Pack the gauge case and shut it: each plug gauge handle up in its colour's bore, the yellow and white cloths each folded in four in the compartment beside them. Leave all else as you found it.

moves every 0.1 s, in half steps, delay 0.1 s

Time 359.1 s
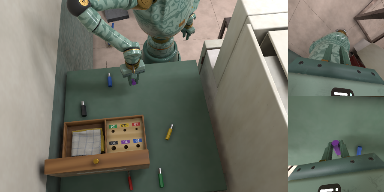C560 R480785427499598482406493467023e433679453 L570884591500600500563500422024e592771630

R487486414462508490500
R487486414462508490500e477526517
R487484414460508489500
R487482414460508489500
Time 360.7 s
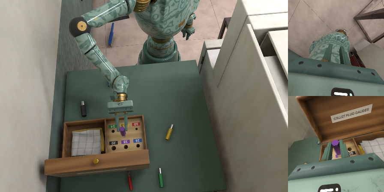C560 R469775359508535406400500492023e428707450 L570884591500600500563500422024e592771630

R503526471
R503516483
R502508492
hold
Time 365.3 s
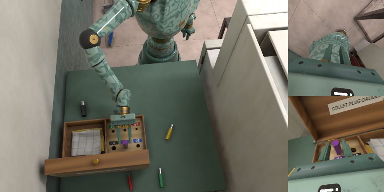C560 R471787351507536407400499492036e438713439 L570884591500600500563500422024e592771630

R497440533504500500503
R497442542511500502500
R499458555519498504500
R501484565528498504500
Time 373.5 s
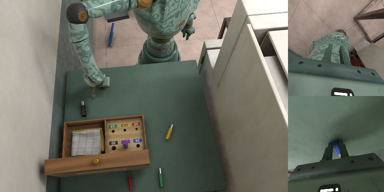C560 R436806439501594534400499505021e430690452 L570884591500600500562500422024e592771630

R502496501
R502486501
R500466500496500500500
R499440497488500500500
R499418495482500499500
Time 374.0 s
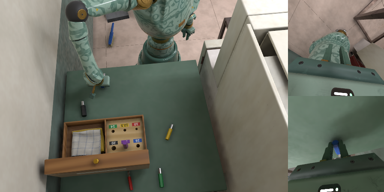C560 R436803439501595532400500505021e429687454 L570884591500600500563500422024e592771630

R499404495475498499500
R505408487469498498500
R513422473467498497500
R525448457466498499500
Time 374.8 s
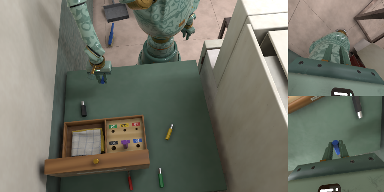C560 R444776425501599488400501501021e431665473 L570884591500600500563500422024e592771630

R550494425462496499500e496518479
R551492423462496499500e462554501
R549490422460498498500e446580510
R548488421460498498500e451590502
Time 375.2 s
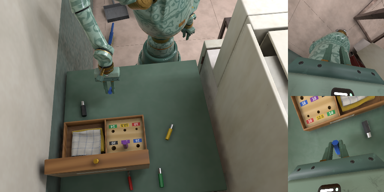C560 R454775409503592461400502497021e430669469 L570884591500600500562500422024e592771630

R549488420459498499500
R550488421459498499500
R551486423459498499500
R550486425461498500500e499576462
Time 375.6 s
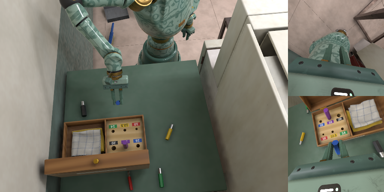C560 R465773392505577437400502495021e422687467 L570884591500600500563500422024e592771630

R550486425462498499500e510570455
R550484425460498498500e520560449
R551484428459498499500e526552446
R547490430463498500500e536542442
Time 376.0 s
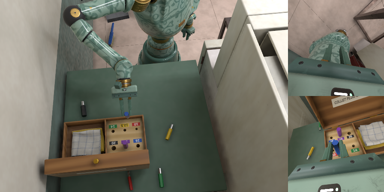C560 R475771376507557418400501493021e423701458 L570884591500600500563500422024e592771630

R541498436470498499500e539532444
R531514446477498500500e538528450
R519528455
R509538464496500500500
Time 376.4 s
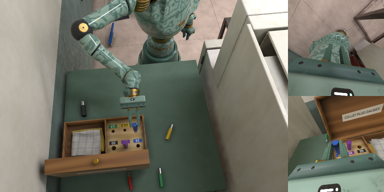C560 R484771362508537407400499491021e431709446 L570884591500600500563500422024e592771630

R505542468
R503536474
R500526484499500502500
R500514493
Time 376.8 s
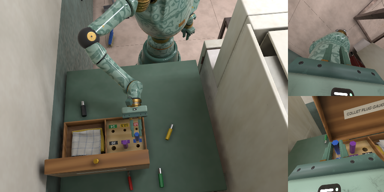C560 R485779355508535407400499491021e438712439 L570884591500600500563500422024e592771630

hold
R500500500
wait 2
R501500498
R500502496
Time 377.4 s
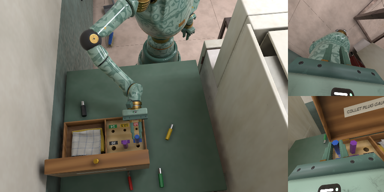C560 R485781354508535407400499491021e440713438 L570884591500600500563500422024e592771630

R500504493
R501506491503500499500
R501506491
R501504494
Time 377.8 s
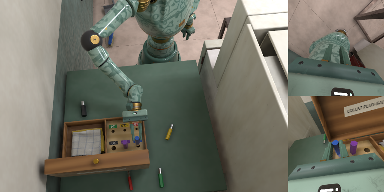C560 R485783352508536407400499491021e441714437 L570884591500600500563500422024e592771630

R499504497
R498506499
R499506502
R500510500
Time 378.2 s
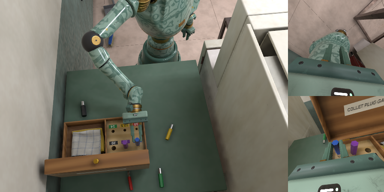C560 R485784351508536407400499491021e442714436 L570884591500600500563500422024e592771630

R500508500
R500508500
R500508500
R500508500
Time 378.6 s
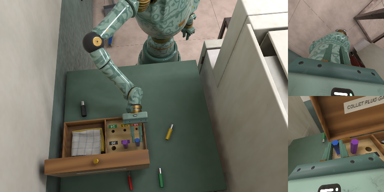C560 R485786351508536407400499491021e443715436 L570884591500600500563500422024e592771630

R500508500
R502508501
R501508503
R499506502
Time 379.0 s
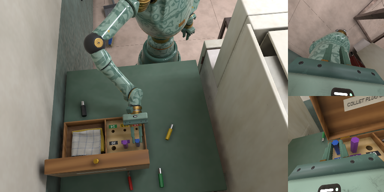C560 R485788351508536407400499491021e444716435 L570884591500600500563500422024e592771630

hold
hold
R500498500500500500513
hold
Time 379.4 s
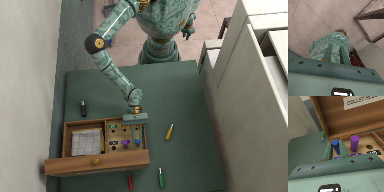C560 R485789351508536407400499491021e444716434 L570884591500600500563500422024e592771630

hold
R501496503
R499488506
R498470515
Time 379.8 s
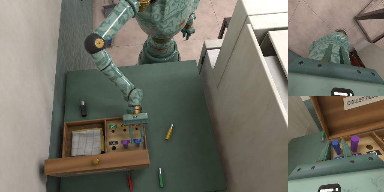C560 R485788352508536407400499491034e444716435 L570884591500600500563500422024e592771630

R498450524500500500510
R492440530503500502500
R487442534509498501500
R477462535518498501500
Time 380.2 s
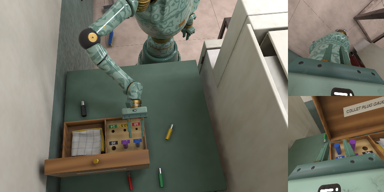C560 R484779356508537407400499491044e437712440 L570884591500600500563500422024e592771630

R468486539528498504500
R464504542534498506500e467480541
R462512543536498505500
R462514543538498506500
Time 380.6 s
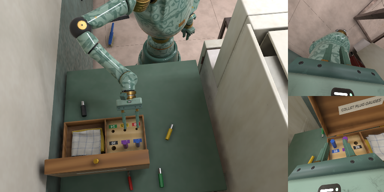C560 R478775365508553416401498490044e428706450 L570884591500600500563500422024e592771630

R461514544538498506500
R460514546539498504500
R458516545539498504500
R450518543541498505500
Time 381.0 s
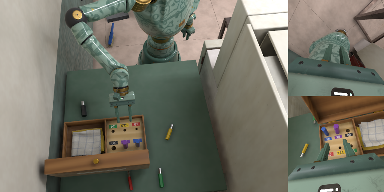C560 R470777374507575434401498488044e425698455 L570884591500600500563500422024e592771630

R439520541541496505500
R425524538539496504500e503474506
R414526533538498506500
R408528532538498506500
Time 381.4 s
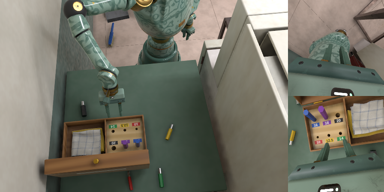C560 R457781383505590457401498485044e426689457 L570884591500600500563500422024e592771630

R405528533539498504500
R408526532539496504500
R406524531539496504500
R409524530536498505500
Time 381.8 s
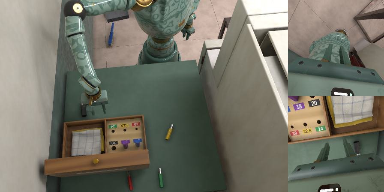C560 R436787390501599484401499483044e426691456 L570884591500600500563500422024e592771630

R412522528534498506500e505546480
R430516522528498504500e503550483
R453510514519498504500e504536489
R475504507510498503500
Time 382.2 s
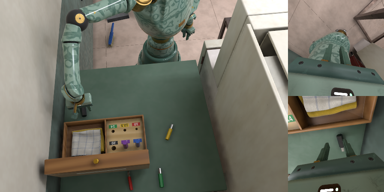C560 R418791396499600509402501482044e427700452 L570884591500600500563500422024e592771630

R492500502
R499500502
hold
hold
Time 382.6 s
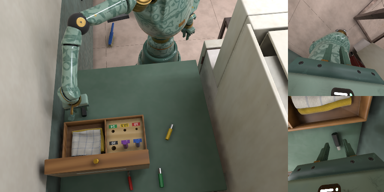C560 R414792397498599513402501481044e428703451 L570884591500600500563500422024e592771630

R500512500505500503500
R501532503513498505500e518534473
R502542501514496504500e518548473
R501540498510496503500e515546481 Le501500498
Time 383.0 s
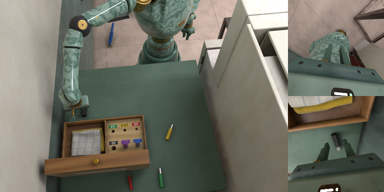C560 R414795397496598518402500481044e430706448 L570884591500600500563500422024e592771630

R498536499505498503500e512542486 Le501500498
R498530499503500502500e511538493
R501524498e508528498
R499516497e503522502
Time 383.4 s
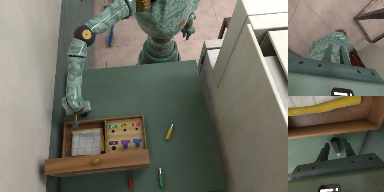C560 R415804397495597524402500479044e433715445 L570884591500600500563500422024e592772630

Re501508503
R500502500
hold
R500500500499498502460
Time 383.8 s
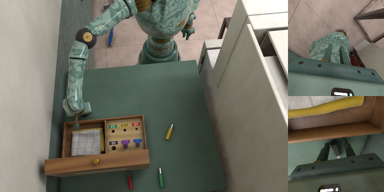C560 R415807397495597524402500479044e433718445 L570884591500600500563500422024e592772630

R499500502499498502460
R499500502500500500464
R500498500
R500496500
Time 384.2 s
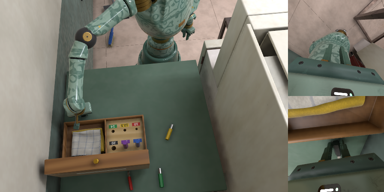C560 R415807397494597524402499479026e433718445 L570884591500600500563500422024e592771630

R502488501
R502472501497500498500
R503448499490500497500
R501424498483502497500
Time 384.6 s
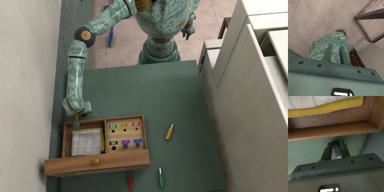C560 R415804397495597523402500479026e431718447 L570884591500600500563500422024e592772630

R500404496477502496500
R502402492471502495500
R511418485468502495500
R519440479466502494500
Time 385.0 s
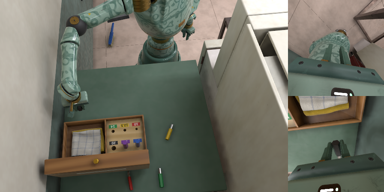C560 R415785396497600506402498480026e420714462 L570884591500600500563500422024e592771630

R531464470465502493500
R539482465463502492500
R540490463463502492500e491534532
R543492462463502492500
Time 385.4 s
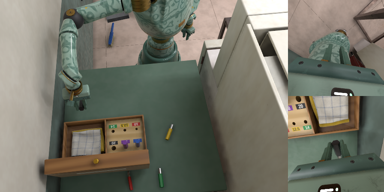C560 R421776389501598479402497482026e416716472 L570884591500600500563500422024e592772630

R543494462463504492500
R543492462463504492500
R542490464462502494500e502540520
R542490464462502494500e505546519
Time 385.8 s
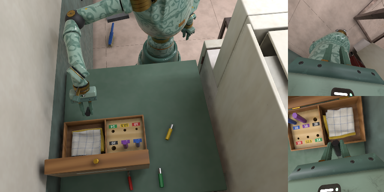C560 R430775381505588453401497485026e416723477 L570884591500600500563500422024e592771630

R542490464463502492500e509548512
R542490464463502492500e512550511
R540490463462502494500e512542507
R542490464462502494500e510530503
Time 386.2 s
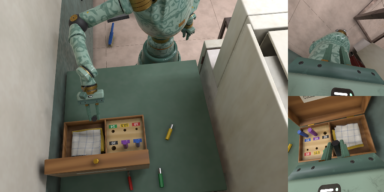C560 R439773373507572430401497487026e417733481 L570884591500600500563500422024e592771630

R541488466462502494500e512530500
R540488467462502494500e521548500
R540486467462502494500e531564499
R538490466465502493500e541574496
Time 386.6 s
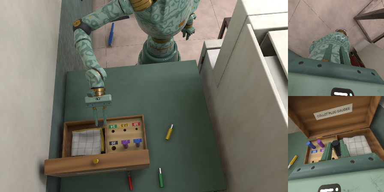C560 R447771365508549413401498489026e421741481 L570884591500600500563500422024e592771630

R532498468471502495500e546572492
R525512468477502496500e542556487
R517528466486502496500e533536480
R510538467494500499500e527522474
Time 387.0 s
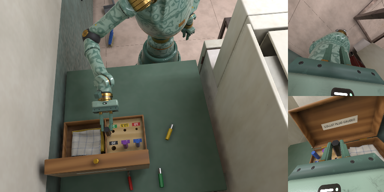C560 R454771358509528404400499491026e429755479 L570884591500600500563500422024e592771630

R505542468e524518475
R503538474
R501528482
R501514491
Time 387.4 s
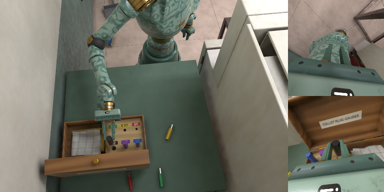C560 R456779351509525404400500491026e435759473 L570884591500600500563500422024e592772630

hold
R500500500
hold
hold
R500500500
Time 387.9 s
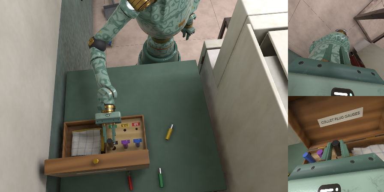C560 R456781350509526404400500491026e436760472 L570884591500600500563500422024e592771630

R504504498
R506506497
R508506498502500501500
R508506498
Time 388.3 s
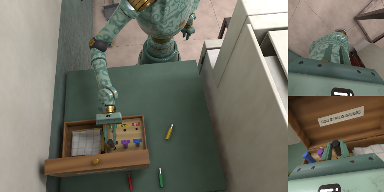C560 R457782349509526404400500491026e437760472 L570884591500600500563500422024e592772630

R505504499
R502504501
R500506500
R500508500
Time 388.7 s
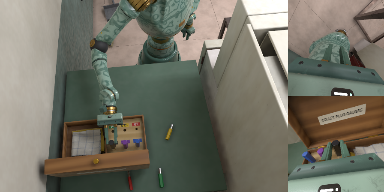C560 R458784349509527404400499491026e437761471 L570884591500600500563500422024e592772630

R499508502
R499508502
R500508500499500502500
R500508500
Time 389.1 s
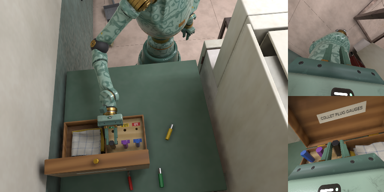C560 R458786349509526404400499491026e438762471 L570884591500600500563500422024e592772630

R500508500
R499510502
R499508502
R500508500
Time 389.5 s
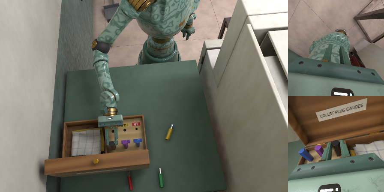C560 R458788349509526404400499490026e439763471 L570884591500600500563500422024e592772630

hold
hold
R498502499500500500513
hold
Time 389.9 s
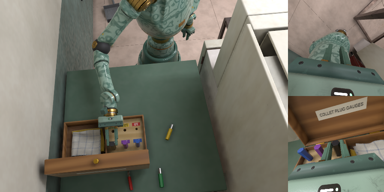C560 R458789349509526404400499490028e440764471 L570884591500600500563500422024e592771630

R500500500
R500492504
R499484509
R500468516
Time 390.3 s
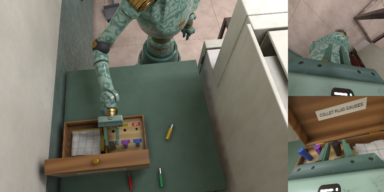C560 R458788350509526404400499491039e440763472 L570884591500600500563500422024e592772630

R499450525500500500497
R505438528505502499500
R513434526511502497500e457448503
R528442519518504497500e460438481
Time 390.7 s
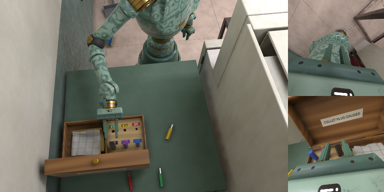C560 R459777355508529405400500492036e434759475 L570884591500600500563500422024e592772630

R541454512527508497500e475442460
R551462508534510497500e491448444
R556464507537510496500
R556466507538510494500
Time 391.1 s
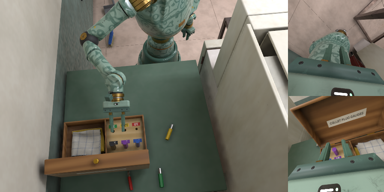C560 R467767357504547412400504498036e428747468 L570884591500600500563500422024e592771630

R555466509538508494500e509420424
R555466509537508496500e512402424
R555466509537510496500e522398425
R559472511537510496500e536410429
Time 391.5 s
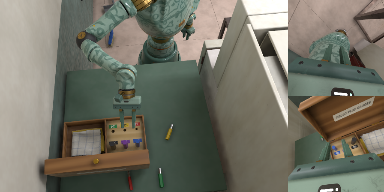C560 R479760359500569428400507506036e430731453 L570884591500600500562500422024e592771630

R559482511538510494500
R557506510538510494500
R555530509535510495500
R554552510535510495500
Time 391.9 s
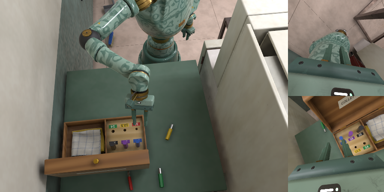C560 R491759360499586449402508516036e438714439 L570884591500600500563500422024e592771630

R556562511538510494500e568464454 Le499500502
R559566511538508494500
R559568513536508493500
R558564512535510495500
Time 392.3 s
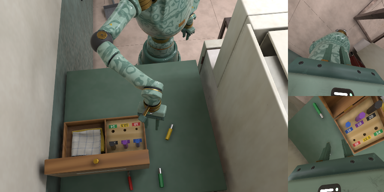C560 R503773362499597475404506526036e453706429 L570884591500600500562500422024e592771630

R555564513535510495500
R556560511535508495500
R554556510534508494500
R542544511526506494500
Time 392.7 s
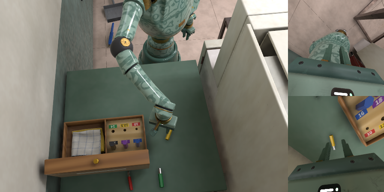C560 R515787365502600501406501534036e474707421 L570884591500600500563500422024e592771630

R527528506516504496500
R512514503
R503504502501502498500
hold
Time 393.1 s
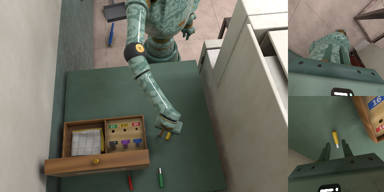C560 R520793366504599512407500536036e486713419 L570884591500600500563500422024e592771630

hold
hold
hold
R500512496496500502500
R500528493493500505500
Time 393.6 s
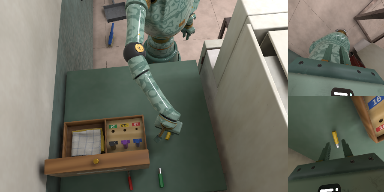C560 R520793366505599511407500537036e486713419 L570884591500600500563500422024e592771630

R501546491490502506500
R501558491488502505500
R501554494492502502500
R501542498
